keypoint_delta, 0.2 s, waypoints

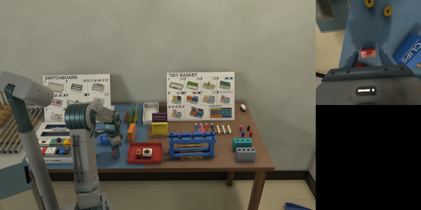R -251 1029 1159, 0 100 0, -44 0 90, 63. Base. Camera 1064, -1 54 84, 100 2 0

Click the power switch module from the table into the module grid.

R500500500476500550525500450 B500500499
